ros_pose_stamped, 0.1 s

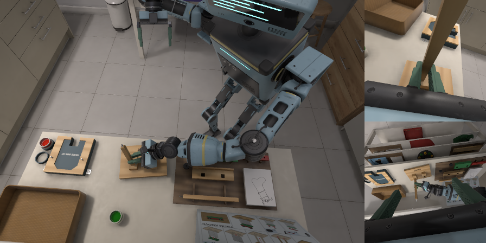R 397 -255 387, 34 44 -83, -80 60 -1, 110. L 746 -5 109, 70 -51 -50, -59 -81 0, 15. Base. Camera 788 373 973, -34 -38 -86, -76 64 1
right_pose: {position: {x: 0.3968, y: -0.2552, z: 0.3868}, orientation: {x: -0.430, y: 0.855, z: 0.126, w: 0.262}}
right_gripper: {position: 0.1100}
left_pose: {position: {x: 0.7462, y: -0.0051, z: 0.1094}, orientation: {x: 0.823, y: -0.267, z: 0.477, w: 0.154}}
left_gripper: {position: 0.0149}
base: {forward: 0.0000, left: 0.0000, turn_left: 0.000}

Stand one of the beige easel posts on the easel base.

right_pose: {position: {x: 0.3967, y: -0.2554, z: 0.3867}, orientation: {x: -0.430, y: 0.855, z: 0.126, w: 0.262}}
left_pose: {position: {x: 0.7456, y: -0.0058, z: 0.1084}, orientation: {x: 0.823, y: -0.267, z: 0.477, w: 0.154}}
left_gripper: {position: 0.0359}
